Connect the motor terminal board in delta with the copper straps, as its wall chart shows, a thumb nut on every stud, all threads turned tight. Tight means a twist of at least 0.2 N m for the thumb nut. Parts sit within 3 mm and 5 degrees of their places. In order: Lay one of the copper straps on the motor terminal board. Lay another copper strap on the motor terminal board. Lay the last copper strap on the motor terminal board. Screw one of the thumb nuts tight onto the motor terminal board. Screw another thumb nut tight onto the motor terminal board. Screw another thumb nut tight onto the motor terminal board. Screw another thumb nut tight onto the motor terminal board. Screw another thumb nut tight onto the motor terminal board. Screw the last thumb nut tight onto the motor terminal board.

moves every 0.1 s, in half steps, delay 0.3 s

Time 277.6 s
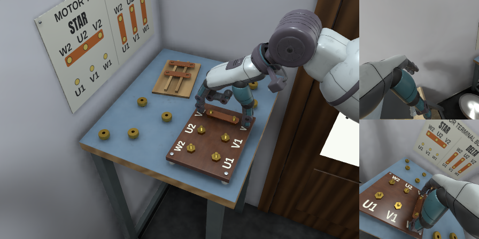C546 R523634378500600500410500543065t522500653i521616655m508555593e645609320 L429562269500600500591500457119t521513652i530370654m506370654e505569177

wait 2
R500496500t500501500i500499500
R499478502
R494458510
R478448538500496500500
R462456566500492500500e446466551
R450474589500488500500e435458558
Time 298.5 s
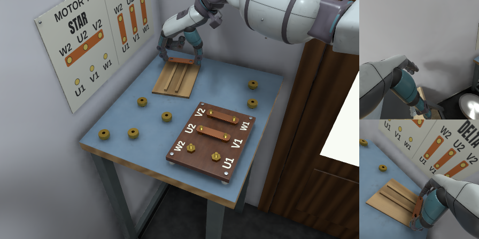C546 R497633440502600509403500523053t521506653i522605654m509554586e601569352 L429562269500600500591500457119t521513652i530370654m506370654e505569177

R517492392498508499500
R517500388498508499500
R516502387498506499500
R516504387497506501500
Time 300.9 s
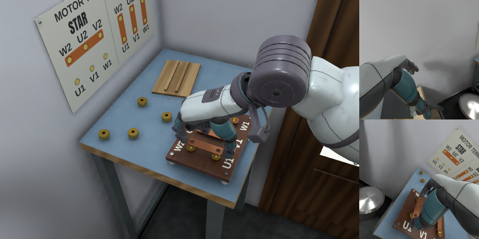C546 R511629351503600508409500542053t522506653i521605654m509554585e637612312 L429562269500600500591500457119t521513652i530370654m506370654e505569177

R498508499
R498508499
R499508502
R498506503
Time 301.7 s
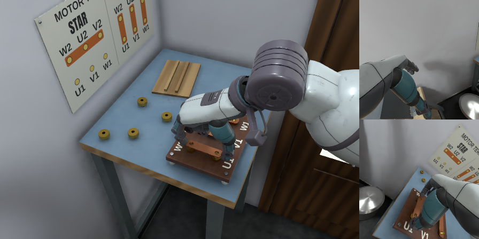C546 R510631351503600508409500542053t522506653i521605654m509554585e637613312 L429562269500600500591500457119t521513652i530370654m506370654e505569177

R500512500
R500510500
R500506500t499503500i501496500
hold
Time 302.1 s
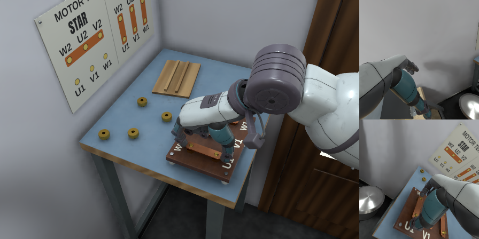C546 R510633351504600508409500542053t522506653i521605654m509554585e637613311 L429562269500600500591500457119t521513652i530370654m506370654e505569177

hold
hold
R500500500t499502500i500497500
Rt500501500i500499500
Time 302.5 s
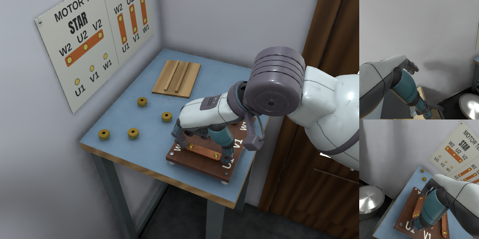C546 R510634351504600508409500542053t522506653i521605654m509554585e637613311 L429562269500600500591500457119t521513652i530370654m506370654e505569177

Rt501500500i500501500
Rt500499500
Ri500501500
Rt500498500i500501500
Rt500496500i500503500
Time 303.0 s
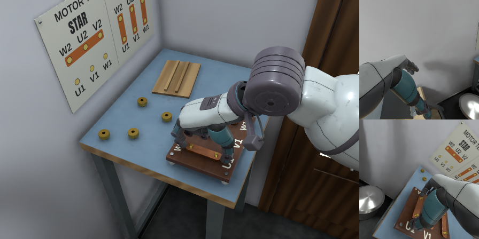C546 R510634351504600508409500542054t522506653i521606654m509554585e637613311 L429562269500600500591500457119t521513652i530370654m506370654e505569177

Rt500492500i500508500m500500502
Rt500492500i500509500m500500505
Rt500497500i500506500m500500506
Rt500501500
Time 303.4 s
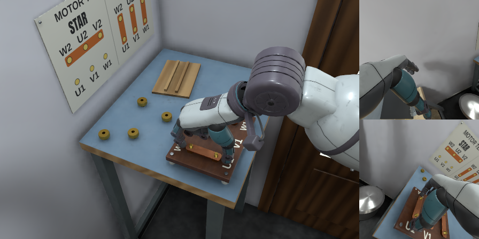C546 R510634351504600508409500542061t521501653i521611654m509554586e637613311 L429562269500600500591500457119t521513652i530370654m506370654e505569177

Rt500503500m500500503
hold
hold
R500496500
R500480500
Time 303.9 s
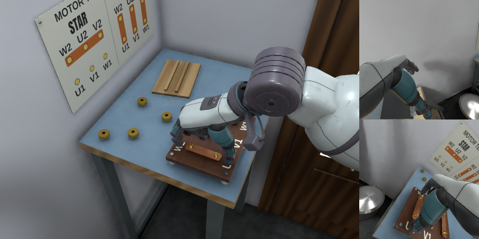C546 R510634351503600508409500542065t521500653i521616654m509554593e637613311 L429562269500600500591500457119t521513652i530370654m506370654e505569177

R502462504
R513448520499502502500
R527446543496504502500
R541458566493504503500
R548476581492506502500
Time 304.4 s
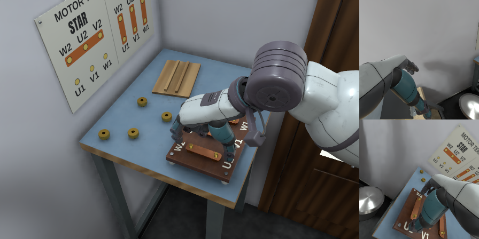C546 R510629352503600508409500542065t521500653i521616654m509554593e637612313 L429562269500600500591500457119t521513652i530370654m506370654e505569177

R552492586492506502500
R548496581493506503500
R538498563496504502500
R526498541497504501500
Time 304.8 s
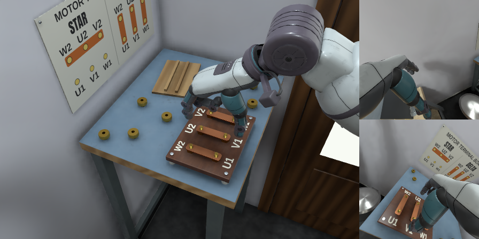C546 R518622365502600503411500546065t521500653i521616654m509554593e641609320 L429562269500600500590500457119t521513652i530370654m506370654e505569177

R512498522
hold
hold
hold
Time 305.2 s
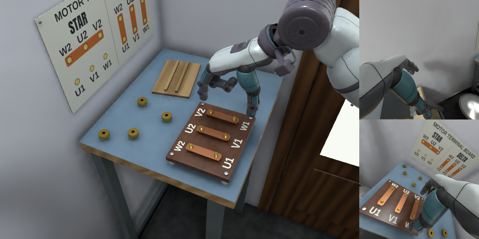C546 R525621376500600500413500548065t521500653i521616654m509554593e645608323 L429562269500600500591500457119t521513652i530370654m506370654e505569177

hold
Ri501500500m500500501
Rt500497500i504504500m499502514
Rt500492500i507509500m498512538
Rt500488499i509507501m499547555
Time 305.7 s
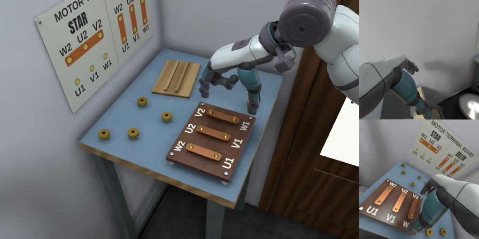C546 R525621377501600500413500549065t521500653i521616654m509554593e645608323 L429562269500600500591500457119t521513652i530370654m506370654e505569177

Rt500490498i508508499m501571543
Rt500495499i505505499m502551521
Rm502528502
Rm501512499
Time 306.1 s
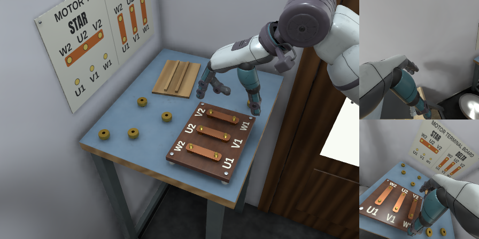C546 R525621377501600500413500549104t521488652i531627655m507598652e645608323 L429562269500600500591500457119t521513652i530370654m506370654e505569177

hold
R502500501t500501501i501498501m500497500
R509502515t500505501i501494501m500490500
R521502535499502502500t500508501i500491501m500488500
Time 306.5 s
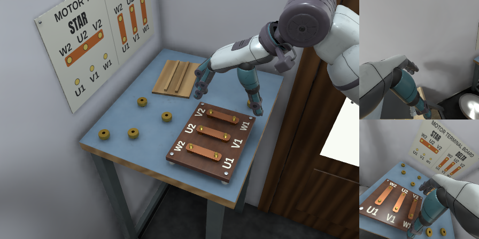C546 R525621377501600500413500549119t521486652i533630654m509629654e645608323 L429562269500600500591500457119t521513652i530370654m506370654e505569177

R534502558t500509501i500491500m500489500
R545500574500504500500t500510500i500491499m500489500e523488520
R553502584500504500500t500510500i500491500m500489500
R552502586500504500500t500510500i500490500m500489500
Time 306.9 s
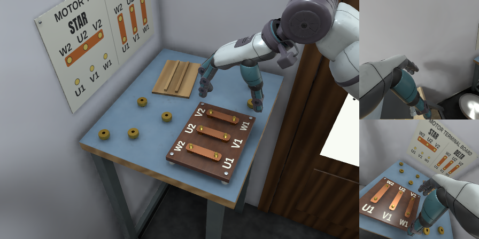C546 R529622383500600500413500549102t521495653i534620655m509616654e648606325 L429562269500600500591500457119t521513652i530370654m506370654e505569177

R554504587500504500500t500511500i500490500m500489500
R553504588500506500500t500511500i500489500m500489500
R550518582500506500500t500511500i500489500m500489500
R543532570t500511500i500489500m500490500
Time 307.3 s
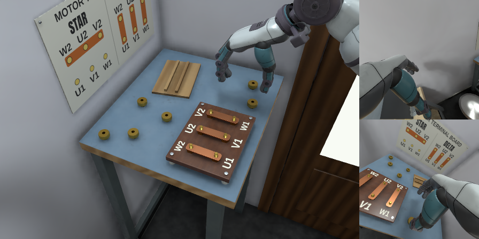C546 R540622400500600500414500552076t521508653i534607655m509601654e653603331 L429562269500600500591500457119t521513652i530370654m506370654e505569177

R530540545503502499500t500510500i500489500m500495500
R514536523t500510500i500490500m500495500
R501522506t500509500i500495500
R500508500t500503500i500496500
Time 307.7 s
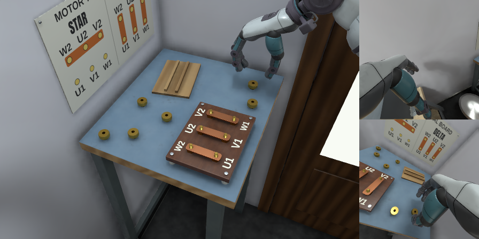C546 R548628414500600499416500554049t521521653i534593655m509589654e657600335 L429562269500600500591500457119t521513652i530370654m506370654e505569177

R498500499500502500500t500503500i500498500
Ri500498500m500498500
Rt500501500m500499500
Rt500501500
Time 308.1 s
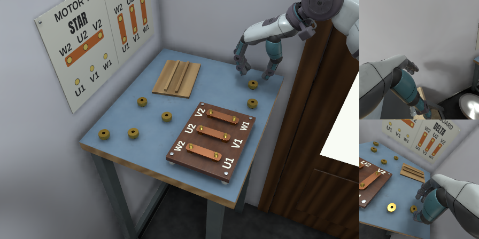C546 R549630415500600500416500554037t521528653i534586655m509586654e657601334 L429562269500600500591500457119t521513652i530370654m506370654e505569177

Rm500501500
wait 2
R503512499
R503526499
R503538499
R500540500t500502500i500498500m500499500
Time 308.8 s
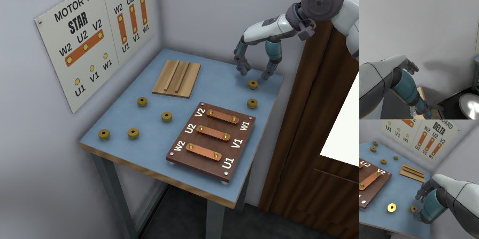C546 R549630415500600500416500555035t521530653i534585655m509586654e657601334 L429562269500600500591500457119t521513652i530370654m506370654e505569177

R500534500t500506500i500495500m500495500
R500522500t500509500i500492500m500492500
R500510500t500510500i500495500m500490500
R500504500t500504500i500494500m500495500
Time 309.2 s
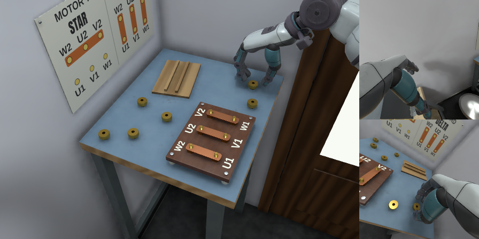C546 R549638415500600500416500555033t521531653i534584655m509585654e657602332 L429562269500600500591500457119t521513652i530370654m506370654e505569177

Rt500501499i500498499m500499499
Rt501507498i499497499m500497498
Rt501513496i499495498m500495497
Rt501510497i499496499m500496498
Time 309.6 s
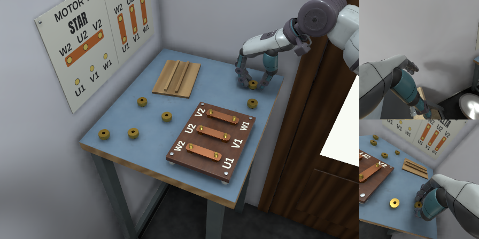C546 R549640415500600500416500555020t521537654i534577655m509578655e657602332 L429562269500600500591500457119t521513652i530370654m506370654e505569177

Rm500496499
R499488502
R500470500m500495499e495498504
R498442496500496500500
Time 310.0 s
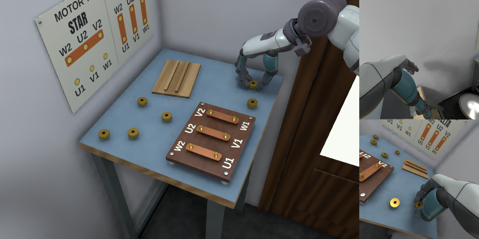C546 R549640415500600500416500555018t522539653i533577654m509578654e658602332 L429562269500600500591500457119t521513652i530370654m506370654e505569177

R494422487500492500500
R487422473500478500500i499495499
R479446451500456500500t500510497i499494498m500494497
R472476437498438499500t501512497m500493497
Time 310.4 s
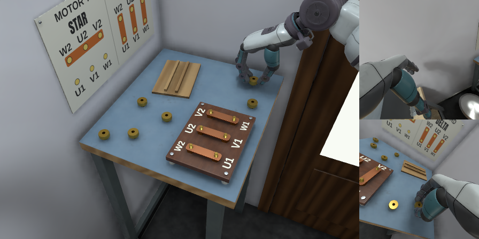C546 R549632414500600500415500553018t522539653i533577655m509578655e657601334 L429562269500600500591500457119t521513652i530370654m506370654e505569177

R468492432498430499500t501513497i499493498e498478529
R466498431498430499500e486480526
R465500428498430499500i499494499
R466500426497430501500
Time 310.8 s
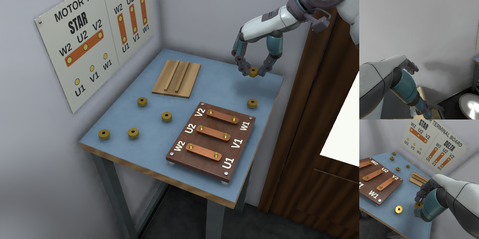C546 R544623404500600501403500524018t522539653i533576654m509578654e659596340 L429562269500600500591500457119t521513652i530370654m506370654e505569177

R466502426497430501500
R467504429498430499500
R468506432498432499500
R473512442498442499500
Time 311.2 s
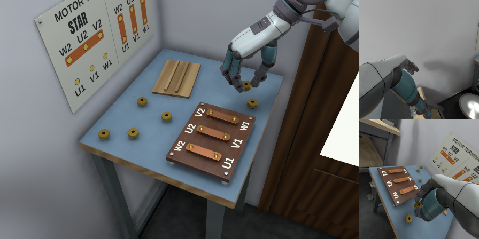C546 R537622390500600501403500476018t522539653i533576655m509578654e654592345 L429562269500600500591500458119t521513652i530370654m506370654e505569177

R481518459496460500500
R488518478497476501500
R495510490498490499500
Rt501511497i499495498m499495498
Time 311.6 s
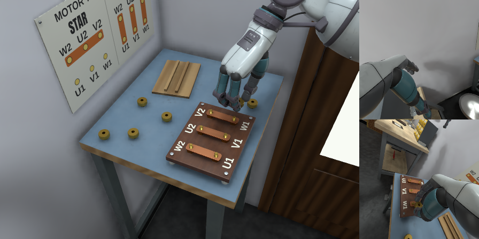C546 R532624377500600501422501437018t522539653i533576655m509578654e646589348 L429562269500600500591500457119t521513652i530370654m506370654e505569177

Rt500508498i500496499
hold
hold
hold
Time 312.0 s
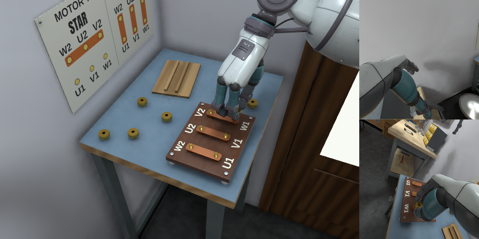C546 R530626375500600500427500432018t522539653i533576655m509578654e644589348 L429562269500600500591500457119t521513652i530370654m506370654e505569177

hold
hold
R502506501
R502512501e498508492
R502514501
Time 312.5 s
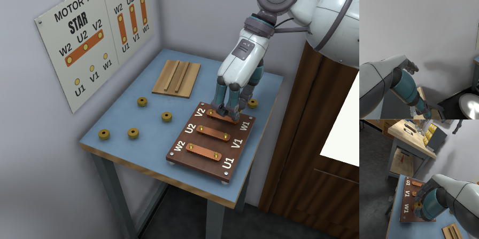C546 R530626375500600500427500432018t521539653i534576655m508578654e644589348 L429562269500600500591500457119t521513652i530370654m506370654e505569177

R500510500500502500500
R500504500500520500500
R501502498500534500500
R503502499500528500500t501509498i499495498
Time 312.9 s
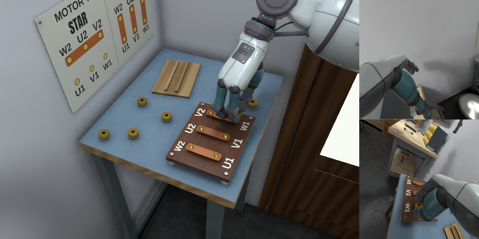C546 R531628375500600500426500432018t521539653i534576655m508578654e644591347 L429562269500600500591500457119t521513652i530370654m506370654e505569177

Rt501511497
Rt502512497i498494498m500494498
Rt502513497
Rt502511497
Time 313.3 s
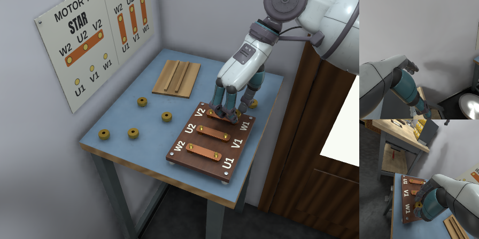C546 R531629375500600500416500446017t521539653i534576654m508578654e647593344 L429562269500600500591500457119t521513652i530370654m506370654e505569177

R501498498500510500500t501508498i499495499m500496499
R501498498500526500500
R501500498502538501500t500504499i500497499m500498499
R501500498501544503500t500501500i500500499m500499500
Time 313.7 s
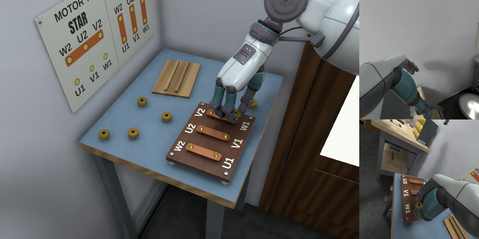C546 R531629375501600500415500447017t522539653i534577655m508578654e648593344 L429562269500600500591500457119t521513652i530370654m506370654e505569177

R498500499498536506500t500499500m500500499
R496500500496520514500i499501500m500501500
R493498500495506523500t500499500
R492500497492500531500i500502500m500502500
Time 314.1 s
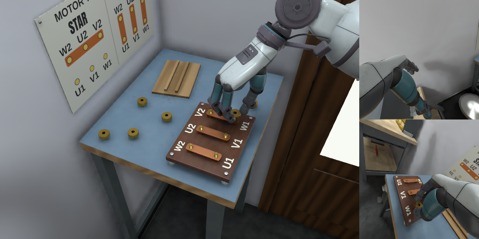C546 R531629375499600499404499472020t521538653i534578654m508579655e653598339 L429562269500600500591500457119t521513652i530370654m506370654e505569177

R490500486493498526500t500496500i500505500m500505500
R490504467496500514500t500496499i500505500m500504500
R478504460500500504500t501497499e493518474
R461502468t501499500m501500500e473512483
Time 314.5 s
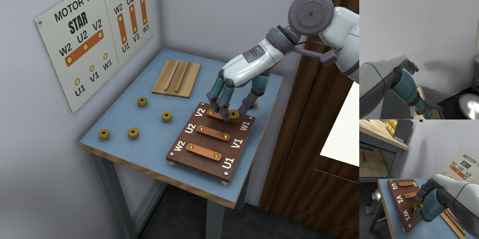C546 R529628374482598495405481475027t521533654i533580654m508581654e656602332 L429562269500600500590500457119t521513652i530370654m506370654e505569177

R450498492
R455498519t500501500
R472502537
R495502544
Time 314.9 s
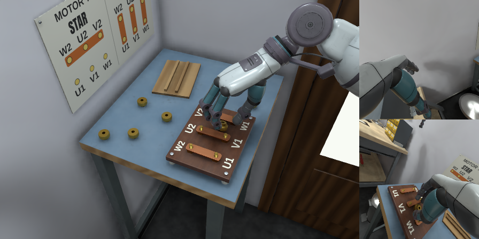C546 R522628368480598495406479475032t522531653i533583655m509584654e652604329 L429562269500600500591500458119t521513652i530370654m506370654e505569177

R518500538
R538498526
R545498507
R542500486
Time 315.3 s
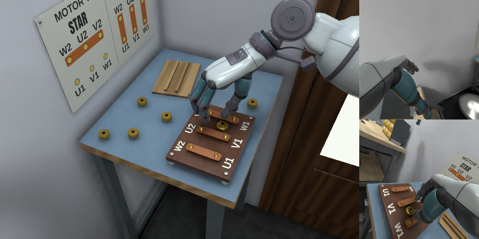C546 R520629376480598494405479475031t522532653i533583655m509584654e648601333 L429562269500600500591500457119t521513652i530370654m506370654e505569177

R528502468
R511502457
R486500458e495514478
R463502469
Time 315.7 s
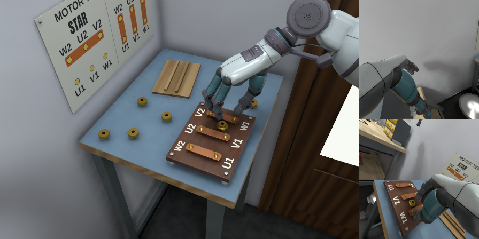C546 R528628374480598495406479475031t522532653i533583655m509583654e656602332 L429562269500600500590500457119t521513652i530370654m506370654e505569177

R450500492
R455502519
R470500536
R494500543
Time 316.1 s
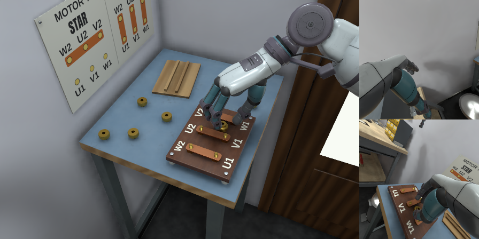C546 R522628368480598495406479475031t522532653i533583655m509583654e652604329 L429562269500600500591500458119t521513652i530370654m506370654e505569177

R518500538
R538498526
R545498507
R542500486
